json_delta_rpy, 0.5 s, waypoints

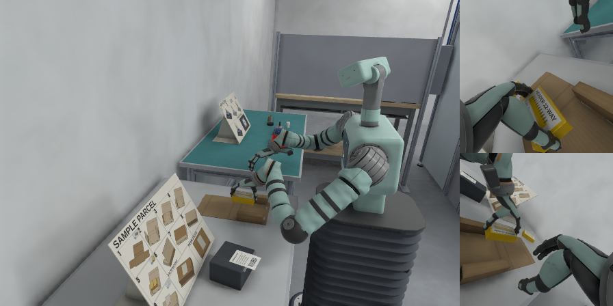R 444 -116 135, 22 27 -94, 77 54 34, 50, tips 13 8 104, 18 71 105, 3 71 105. L 470 44 77, 7 -14 -99, -99 7 -8, 81, tips 13 8 103, 18 -95 100, 4 -93 104. Base. Camera 263 1248 787, 21 -90 -38, -97 -23 2

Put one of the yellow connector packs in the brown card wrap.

{"right": {"position": {"x": 0.0, "y": -0.7, "z": -0.1}, "grip": 0.62, "thumb": {"thumb_x": -0.5, "thumb_y": -0.3, "thumb_z": 0.0}, "index": {"index_x": 0.0, "index_y": -0.2, "index_z": 0.0}, "middle": {"middle_x": 0.3, "middle_y": -0.7, "middle_z": 0.4}}, "left": {"position": {"x": -34.1, "y": -44.5, "z": -11.8}, "rotation": {"roll": 0.1, "pitch": 0.4, "yaw": 4.2}, "grip": 0.92, "thumb": {"thumb_x": -2.2, "thumb_y": -24.5, "thumb_z": 2.0}, "index": {"index_x": -0.9, "index_y": 18.7, "index_z": 4.5}, "middle": {"middle_x": 0.4, "middle_y": 19.7, "middle_z": 2.0}}, "base": {"forward": 0.0, "left": -0.1, "turn_left": 0.0}}
